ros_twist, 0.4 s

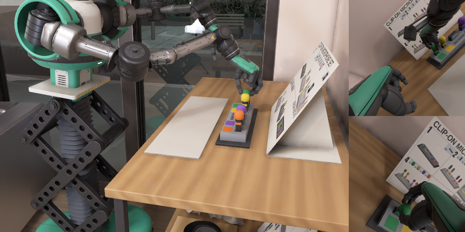R 635 73 949, -2 2 -100, 100 2 -2, 23, tips 14 26 124, 24 62 125, 5 66 125, -10 43 55, -22 42 50. L 514 256 1026, 0 0 -100, -98 17 0, 28, tips 15 -17 124, 15 -77 125, 7 -43 74, -10 -40 66, -22 -39 60. Base. Camera 742 -1196 1312, -27 90 -34, 96 28 -1

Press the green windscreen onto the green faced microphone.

right_twist: {linear: {x: -0.008, y: -0.002, z: 0.076}, angular: {x: 0.00, y: 0.00, z: 0.00}}
right_gripper: {position: 0.041}
right_thumb: {thumb_x: 0.001, thumb_y: -0.024, thumb_z: 0.000}
right_index: {index_x: 0.000, index_y: 0.032, index_z: 0.000}
right_middle: {middle_x: 0.001, middle_y: 0.029, middle_z: 0.001}
right_ring: {ring_x: 0.001, ring_y: -0.004, ring_z: 0.009}
right_little: {little_x: -0.001, little_y: -0.003, little_z: 0.006}
left_twist: {linear: {x: 0.000, y: 0.000, z: 0.000}, angular: {x: 0.00, y: 0.00, z: 0.00}}
left_gripper: {position: 0.028}
left_thumb: {thumb_x: 0.000, thumb_y: 0.000, thumb_z: 0.000}
left_index: {index_x: 0.000, index_y: 0.000, index_z: 0.000}
left_middle: {middle_x: 0.000, middle_y: 0.000, middle_z: 0.000}
left_ring: {ring_x: 0.000, ring_y: 0.000, ring_z: 0.000}
left_little: {little_x: 0.000, little_y: 0.000, little_z: 0.000}
cmd_vel: {linear: {x: 0.000, y: 0.000}, angular: {z: 0.000}}
